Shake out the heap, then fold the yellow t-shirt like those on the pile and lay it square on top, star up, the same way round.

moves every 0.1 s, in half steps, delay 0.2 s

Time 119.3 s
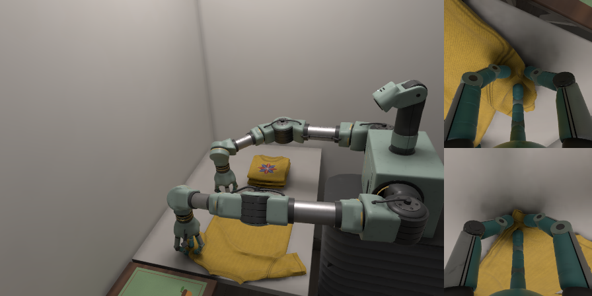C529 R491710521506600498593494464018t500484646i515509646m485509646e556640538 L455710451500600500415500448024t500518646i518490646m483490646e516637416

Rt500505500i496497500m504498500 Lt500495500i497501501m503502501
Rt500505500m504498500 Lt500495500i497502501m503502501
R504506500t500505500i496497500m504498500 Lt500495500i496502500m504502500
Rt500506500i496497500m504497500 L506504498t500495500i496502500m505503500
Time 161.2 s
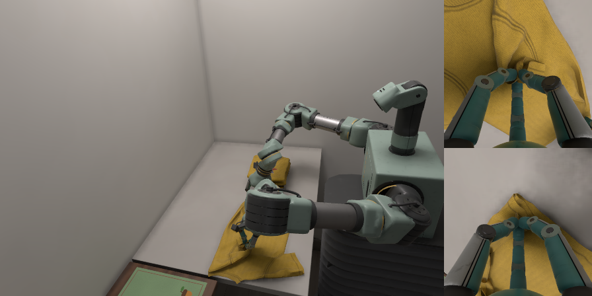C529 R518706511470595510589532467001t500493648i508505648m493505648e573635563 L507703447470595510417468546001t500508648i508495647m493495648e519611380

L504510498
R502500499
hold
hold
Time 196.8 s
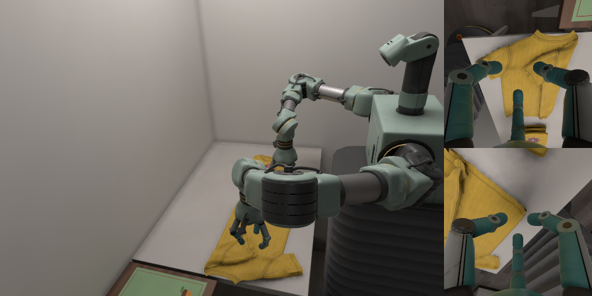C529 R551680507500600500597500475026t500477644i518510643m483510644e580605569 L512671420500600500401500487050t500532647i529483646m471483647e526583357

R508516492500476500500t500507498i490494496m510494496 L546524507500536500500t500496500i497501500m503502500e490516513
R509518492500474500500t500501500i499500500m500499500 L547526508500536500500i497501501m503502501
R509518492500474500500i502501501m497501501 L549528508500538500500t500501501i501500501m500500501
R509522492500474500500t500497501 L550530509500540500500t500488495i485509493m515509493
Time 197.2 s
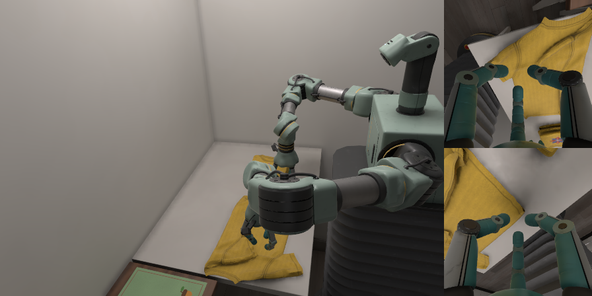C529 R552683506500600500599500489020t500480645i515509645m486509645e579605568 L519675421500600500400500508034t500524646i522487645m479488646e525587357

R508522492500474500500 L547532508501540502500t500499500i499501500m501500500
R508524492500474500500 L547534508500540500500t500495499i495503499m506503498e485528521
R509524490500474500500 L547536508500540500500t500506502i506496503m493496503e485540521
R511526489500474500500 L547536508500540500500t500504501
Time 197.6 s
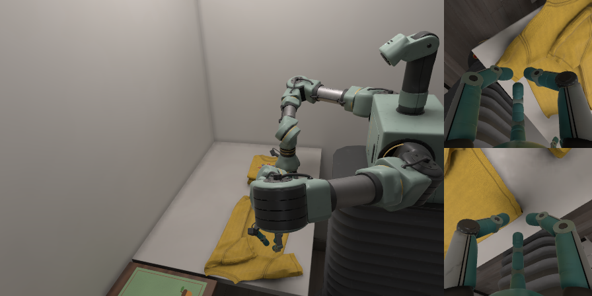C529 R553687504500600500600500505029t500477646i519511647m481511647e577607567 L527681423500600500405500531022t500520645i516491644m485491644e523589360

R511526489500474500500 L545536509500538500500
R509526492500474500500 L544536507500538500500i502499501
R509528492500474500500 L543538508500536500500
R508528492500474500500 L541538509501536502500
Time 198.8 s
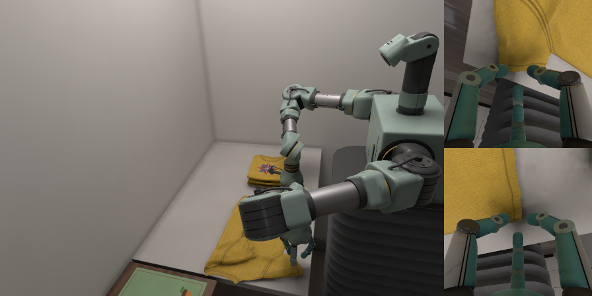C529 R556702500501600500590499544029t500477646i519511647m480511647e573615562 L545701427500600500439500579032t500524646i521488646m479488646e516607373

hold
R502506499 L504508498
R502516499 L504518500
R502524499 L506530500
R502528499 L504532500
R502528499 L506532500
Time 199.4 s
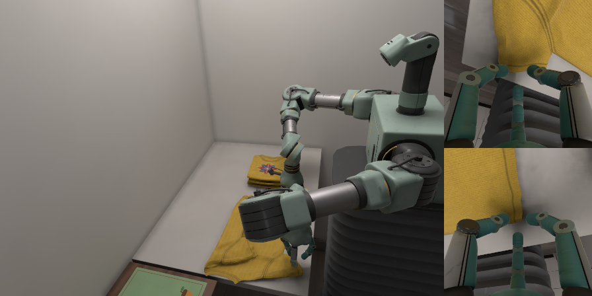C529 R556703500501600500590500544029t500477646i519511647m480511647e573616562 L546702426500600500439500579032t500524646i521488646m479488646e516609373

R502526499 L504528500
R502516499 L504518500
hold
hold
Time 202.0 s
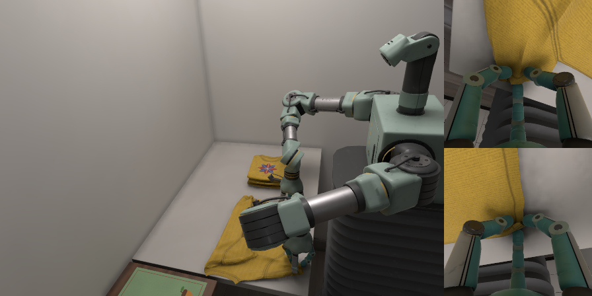C529 R556710500500600500590500544016t500484646i514508647m486508647e573621561 L546710427500600500439500579021t500517646i516491646m484490646e516616375

Rt500504501i495497500m505497500 Lt500496500i497502501m504502500
Rt500504500i494497499m506497499 Lt500496500m504502500
Rt500503500i494496499m506497499 L502502499t500496500i497502500m504503500
Rt500500499i493496498m506497499 Lt500496500i496502500m504503500
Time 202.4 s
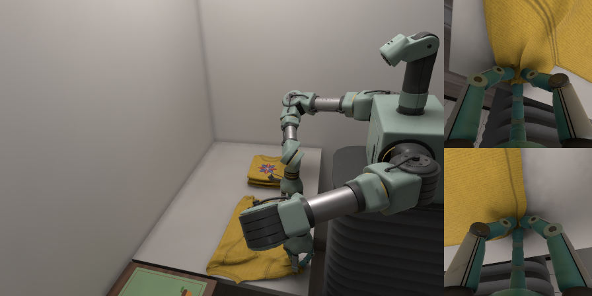C529 R556710500500600500590500544006t500489647i510506648m491505647e573621561 L546710427500600500439500579012t500513646i512493646m488493646e516616375

R504502500i493495498m506496499 Lt500496500m504503500
Rt500508496i489494493m510495494 L502500499t500496500i497502500m505503499
R502502499t500520489i476487481m523487482 Lt500500499i496503500m506503499
Rt500530481i465481467m534482468 Li500501500m506504499
Rt500531478i463479463m536479464 Lm507504499
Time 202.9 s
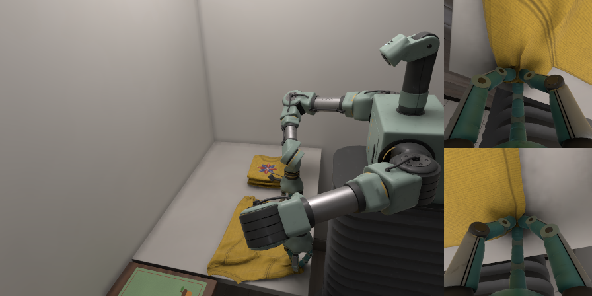C529 R556710500500600500590500544003t500488647i508504648m493504648e573621561 L546710427500600500439500579005t500509647i510494647m491495648e516615375

Rt500530479 Lt500494497i493504496m509505494
Rm535479465 Lt500483491i478512486m522513483
Lt500473483i467518473m533519469
L502500499t500470479i464520467m536520464
R503502501
Li465519468
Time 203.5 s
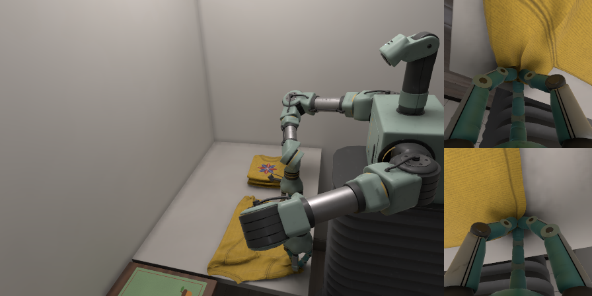C529 R556710500500600500590500544001t500490646i507504648m493504647e573621561 L546710427500600500439500579002t500509646i509496646m494497647e516616374

hold
L502502499
hold
hold
L502500499
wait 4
L502502499
hold
hold
L502500499
hold
hold
hold
R501494502500506500500 L498486501500504500500
R499488503500514500500 L493472503500506500500
R494480502500520500500 L488456507500510500500
R494478502501524502500 L484450509500510500500
R493476503503526501500 L482448510500514500500
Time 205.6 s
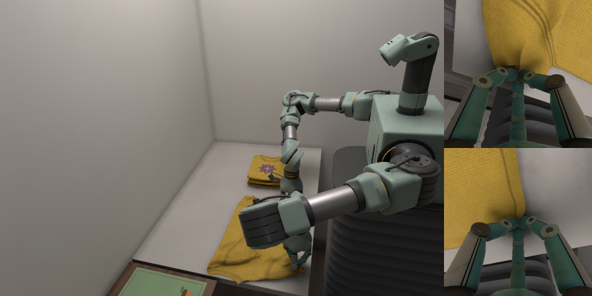C529 R556709500500600500592500540001t500490646i507504647m494504647e573621561 L545707427500600500441500581002t500509646i509496646m494497647e516614374

R493478503500526500500 L480448509500516500500
R491480504500526500500 L476448510500516500500
R493482505500526500500i463480464 L474450511500516500500e503446503
R493484503500524500500 L474454511500516500500
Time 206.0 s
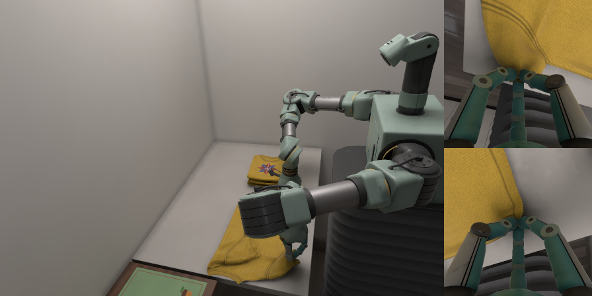C529 R554705501500600500597500526001t500490646i507503647m494504647e574620562 L542699428500600500448500585002t500509646i509496646m494497647e516606374

R495486504500522500500 L478460509500514500500
R496490502500514500500 L487472505500510500500
L494486502
hold
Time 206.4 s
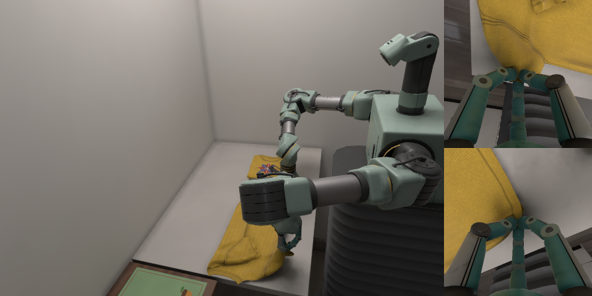C529 R553703501500600500599500512001t500490646i507503647m494504647e575619563 L537691430500600500456500590002t500509646i509496646m494497647e517597374

hold
hold
L503498501
hold
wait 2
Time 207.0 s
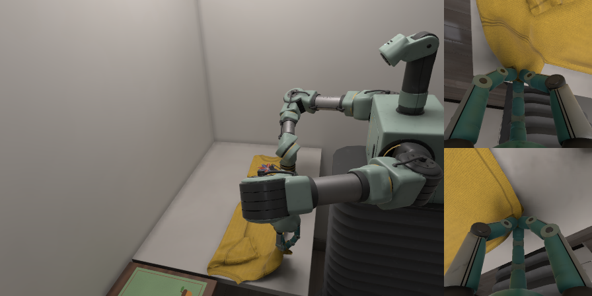C529 R552703501500600500599500510001t500490646i507503647m494504647e575619563 L537691431500600500457500590002t500509646i509496646m494497647e517596373

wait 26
Lm535520465
hold
hold
hold
hold
hold
hold
hold
hold
hold
hold
hold
hold
hold
hold
hold
hold
hold
hold
hold
hold
hold
hold
hold
hold
hold
R497494503499510498500 L493488503500506500500
R493490505499518498500 L482478508500512500500
R490488507498528496500 L472472512498516501500
R488488507498530496500 L469472513498518501500
R486488508498532494500 L465474515500520500500
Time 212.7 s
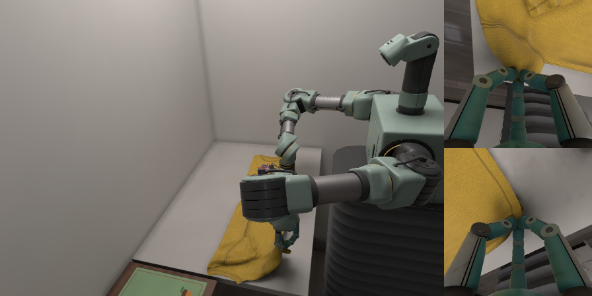C529 R552702502501600500600499506001t500490646i507503647m494504647e575619563 L535689431500600500459500591002t500509646i509496646m494497647e517594374

R484490509497532493500 L461478516500522500500
R484492509496534491500 L458480518499522498500
R482494510495534487500 L456484519498522496500
R482496510494534485500 L452486520498522496500
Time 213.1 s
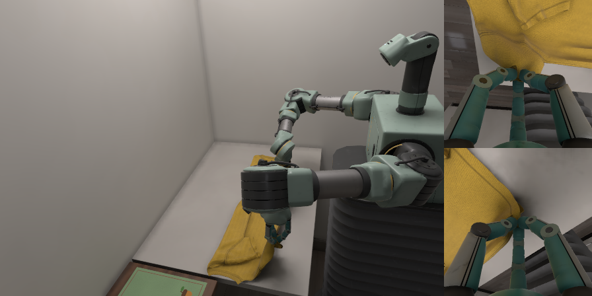C529 R549701503504600498599496487001t500491646i507503647m494505647e576620564 L529685434500600500470500595002t500509646i509496646m494497647e518590374

R480496509493534483500 L450490521498524496500
R480498509492534482500 L448494522497524493500
R480500509493534479500 L448500522495524489500
R482502508494534476500 L447506523495522487500
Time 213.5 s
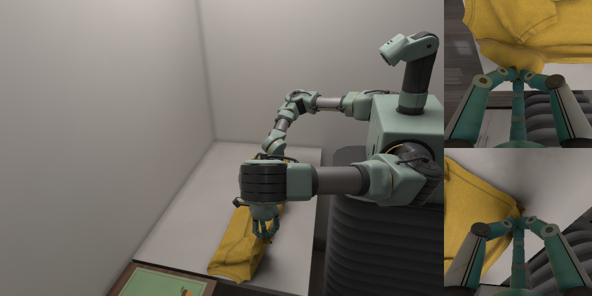C529 R546700504512599493594487468001t500491646i507503647m494505647e577622565 L521683437502600499484502599002t500509646i509496646m494497647e517588377

R482504508494534476500 L447512523494522485500
R482504508495534478500 L448516522494522485500
R482506510497534477500 L450518521495524483500
R484508509499532477500 L454522519496524484500
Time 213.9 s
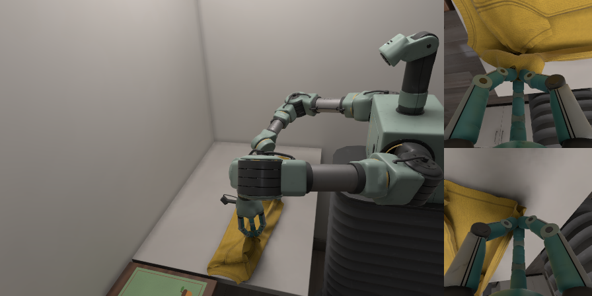C529 R543700506521597487584475452000t500491646i507502647m494505647e576624563 L513684440508600495496505600002t500509646i509495646m494497647e516589384

R485510506498530475500 L458526518497522484500
R485510506498528475500 L461532516498522486500
R487510505499528477500 L465534515498520486500
R489510505501526478500 L469536513497520488500
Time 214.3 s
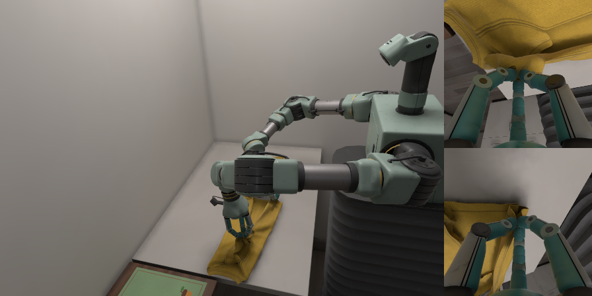C529 R540702507533592479567462436000t500491646i508502647m495505647e574626561 L503688444518598490512508599002t500509646i509495646m493497647e514595393

R493512503500524480500 L474536511498518490500
R493512503502520484500 L478538509499516492500
R494510502503516486500e490510482 L482540508501512491500e503560542
R496510502503514488500m529477468e484510477 L485540506499510492500e506562539
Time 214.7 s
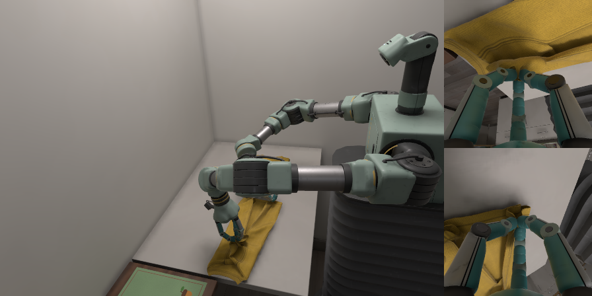C529 R538704508541587474552454428000t500491646i508502647m497506646e571629557 L498694446525596486523508597002t500509646i509495646m493497647e514602402

R498510501502512488500m523478473 L489536505500510494500
L494524502
R500502500
Lt500472480
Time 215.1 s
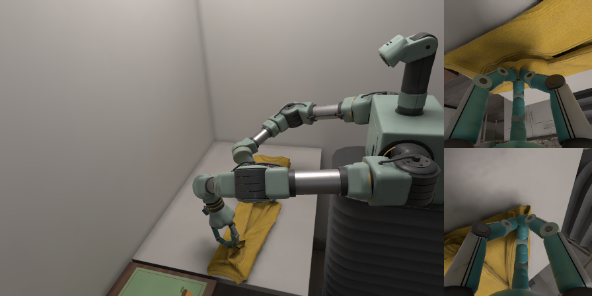C529 R536706508546584470539451422001t500492646i509500647m504506642e569631554 L494702448529594484531507595002t500509646i508495646m493497647e514611408

hold
hold
hold
hold
hold
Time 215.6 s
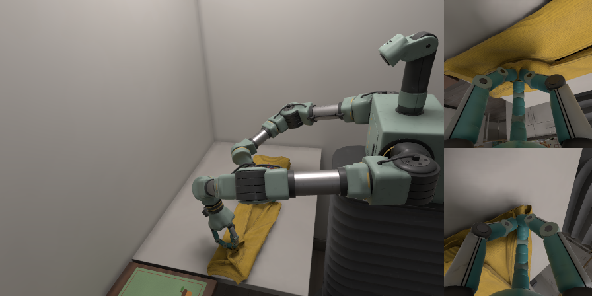C529 R536707509547583469537450422001t500492646i509499647m504506642e569631553 L493704448529594483533507594002t500509646i508495646m493497647e514613409

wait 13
R506492498502496506500 L512480493501494502500
R509486496502492510500 L521464489500490506500
R513480495503488516500 L532450482502484510500
R515478494503486518500 L540448481503482512500
R515478494502484521500 L545448479504478514500
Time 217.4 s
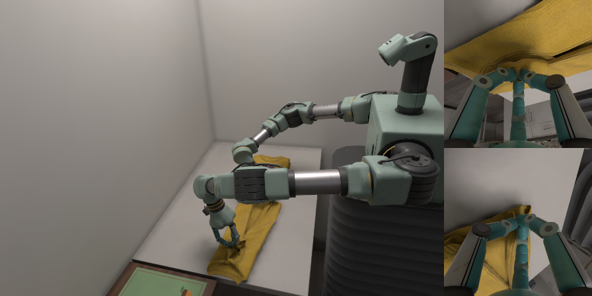C529 R537706508545585471541452422001t500492646i509499647m504506642e569631554 L495700447528595484529507595002t500509646i508495646m493497647e514611406

R515480494502482521500 L549450477503476516500
R518482492500478522500 L557454476503474518500
R520484491500476522500 L564456473507472521500
R522484491501474523500 L573462471508470523500
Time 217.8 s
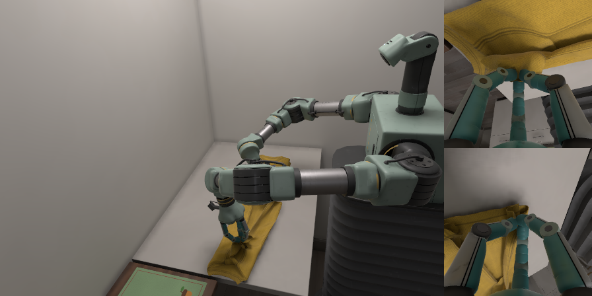C529 R538703508538589476552458426001t500492645i509499647m504506642e572628559 L501693444522597489518507598002t500509646i508495646m493497647e514601394

R521484489503474523500m523478473 L574470471508468523500
R523488488504470524500 L576484470506466519500
R524490490506468524500 L574496469505466513500
R526494489506468524500 L574508469504466509500
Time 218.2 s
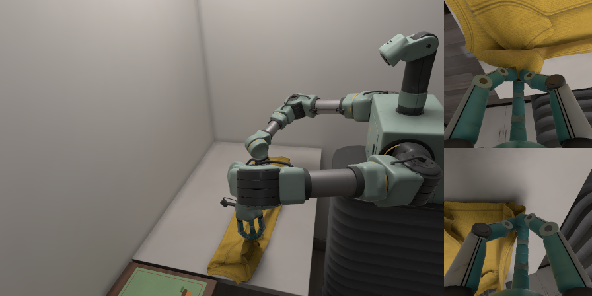C529 R542701506527595482570468436001t500492645i510498647m505506642e575625562 L514686439508600496497504600002t500509646i509496646m494497647e515594381

R526494489508468523500t500527481i461486466 L571514472503466507500
R526496489507468521500 L565520475502466506500
R526496489506466519500 L560522477502468504500e500524489
R524498490505468517500t500523483m515479478 L552526478501472502500
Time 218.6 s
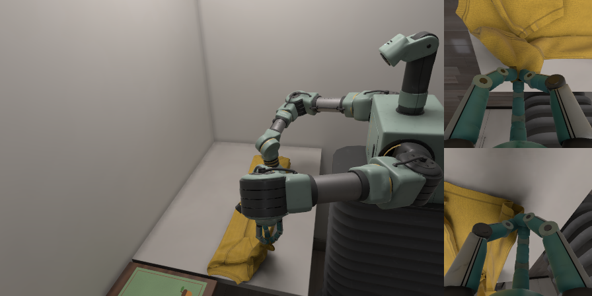C529 R545700504516598490584481450002t500495644i511495646m509506640e577623564 L526688435502600500477501597002t500509646i509496646m494497647e517594374

R522500491506468515500t500520485m513479481 L544530481501474502500
R518504492506470515500t500514489i473501480m507480487 L537532484500476500500
R517504493505474513500t500514489i471500478m507479486 L530532489500480500500
R513502495503482507500t500515489i466497473m509477485 L521522493498486501500
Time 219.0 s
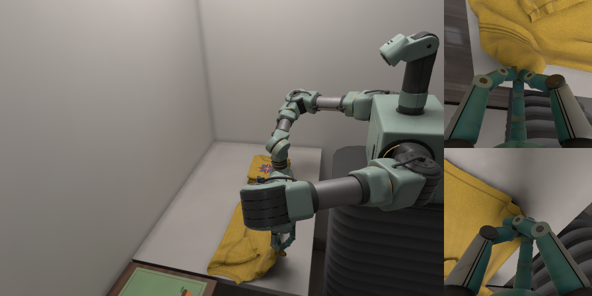C529 R549700503507600496594492467013t500507639i501484639m520506633e577621565 L534693431501600501461500592002t500509646i509496646m494497647e517599372

Ri465497472
Rt500515488m508477485
Rt500515488 L502498499
Rm507477484
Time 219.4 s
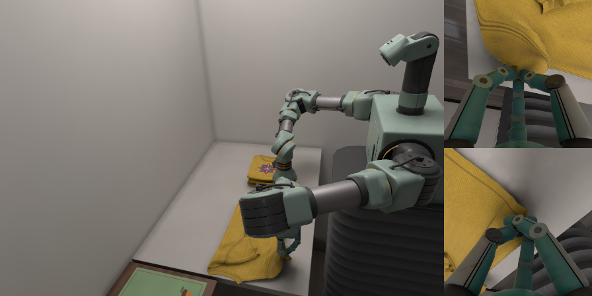C529 R550701502503600498597497477017t500510639i502484641m523505633e576620564 L537697430500600500454500589002t500509646i509496646m494497647e516604372

Ri466497471
Rt500508493i469500475m505480486
Ri470501477m504480487
hold
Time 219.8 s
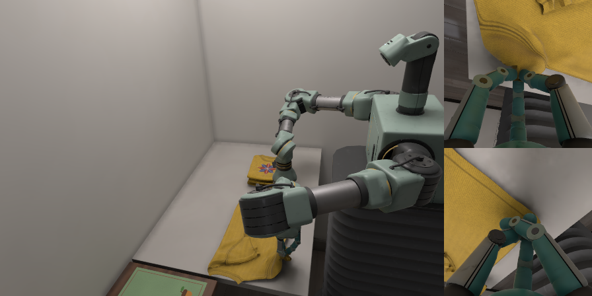C529 R550701502503600498597496476025t500516636i498481638m525502631e576620564 L537697430500600500454500589002t500509646i509496646m494497647e516604372

Rt500479511i505521508m471500515
hold
Rt500480511i504521507
hold
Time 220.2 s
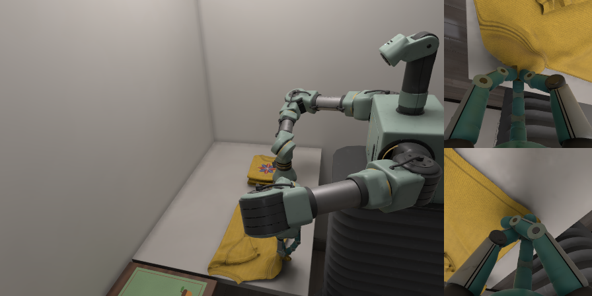C529 R550701502503600498597496476021t500514637i502481640m522504634e576620564 L537697430500600500454500589002t500509646i509496646m494497647e516604372

hold
Rm484497508
hold
Ri493512501
Rm484498507
Ri493511501
Rm484498507
R500496500500502500500i493511501m484498507 L494492502500504500500
R496496502499504498500 L486482508501510502500
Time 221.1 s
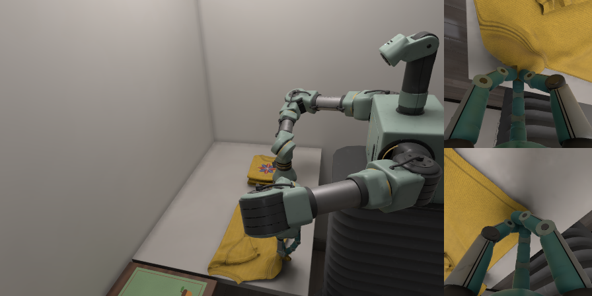C529 R550701502503600498597496476002t500500645i511490646m511506639e576620564 L537697430500600500454500589002t500509646i509496646m494497647e516604372

R493494505498508496500i493510501 L477474512501516502500
R490494507496510495500 L471470514501520502500
R490494507496512495500i493509500 L467472514500522500500
R487494505495514493500 L463474516500524500500
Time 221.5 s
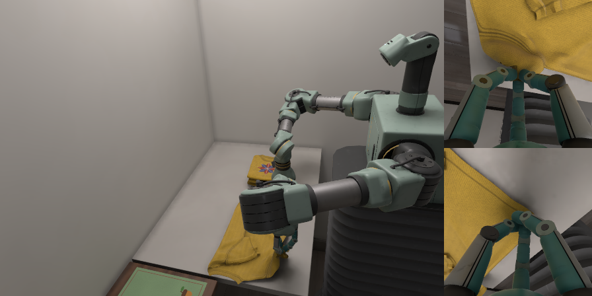C529 R550701503505600497596495474002t500499645i512491647m510506640e576620564 L534694431500600500459500591002t500509646i509496646m494497647e517602372

R485496506496516491500 L459478517499526498500
R483498507495520487500 L455478521499526498500
R482498508494522485500t500499501i491507499m488496505 L453482522498526496500
R482498510493524483500t500499500m489496504 L450484521498526496500
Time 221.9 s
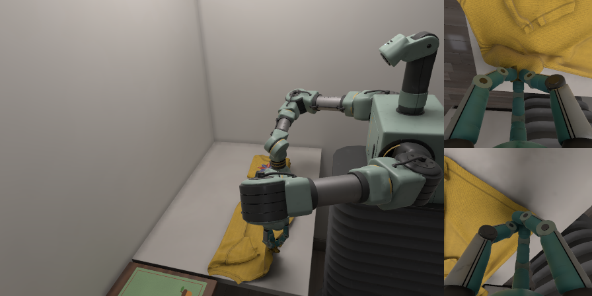C529 R547700504509599494593490466001t500499645i512492647m509506640e577621565 L528690434500600500473500596002t500509646i509496646m494497647e517597373

R482498510495526483500 L448492520496528491500
R482500508494528481500 L446498521494528485500
R482502508496530480500i490507498m490496504 L445506523491526480500
R482506508495530478500i489506498 L447512523492526477500
